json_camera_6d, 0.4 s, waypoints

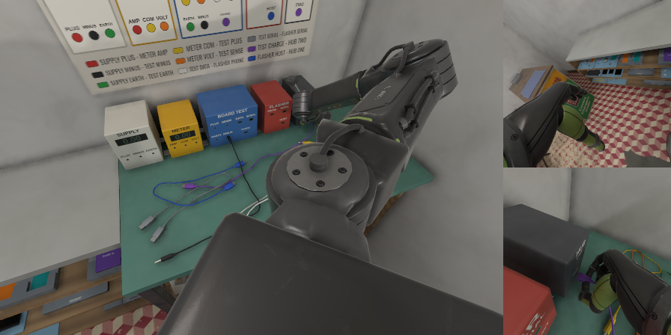R 214 -165 866, -12 30 95, 91 -35 22, 4, tips 19 33 106, 18 59 108, 7 45 62, -10 43 55, -22 42 50. L -415 401 77, 0 65 76, 92 30 -26, 96, tips 15 12 123, 21 -106 124, 4 -106 125, -13 -107 122, -28 -104 102. Base. Head -67 50. Camera 578, 0 -65 -76
{"right": {"position": [0.214, -0.165, 0.866], "rotation": [-0.393, -0.890, 0.229, 0.912, -0.345, 0.222], "gripper": 0.004, "thumb": [0.019, 0.033, 0.106], "index": [0.018, 0.059, 0.108], "middle": [0.007, 0.045, 0.062], "ring": [-0.010, 0.043, 0.055], "little": [-0.022, 0.042, 0.050]}, "left": {"position": [-0.415, 0.401, 0.077], "rotation": [0.395, -0.701, 0.594, 0.919, 0.299, -0.258], "gripper": 0.096, "thumb": [0.015, 0.012, 0.123], "index": [0.021, -0.106, 0.124], "middle": [0.004, -0.106, 0.125], "ring": [-0.013, -0.107, 0.122], "little": [-0.028, -0.104, 0.102]}, "base": [0.000, 0.000, 0.000], "head": [-1.166, 0.864]}

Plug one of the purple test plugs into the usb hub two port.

{"right": {"position": [0.212, -0.166, 0.867], "rotation": [-0.394, -0.890, 0.229, 0.911, -0.346, 0.224], "gripper": 0.000, "thumb": [0.021, 0.052, 0.095], "index": [0.023, 0.039, 0.094], "middle": [0.007, 0.045, 0.062], "ring": [-0.010, 0.043, 0.056], "little": [-0.022, 0.041, 0.050]}, "left": {"position": [-0.415, 0.401, 0.077], "rotation": [0.395, -0.701, 0.594, 0.919, 0.298, -0.259], "gripper": 0.096, "thumb": [0.015, 0.012, 0.123], "index": [0.021, -0.106, 0.124], "middle": [0.004, -0.106, 0.125], "ring": [-0.013, -0.107, 0.122], "little": [-0.028, -0.104, 0.102]}, "base": [0.000, 0.000, 0.001], "head": [-1.165, 0.864]}
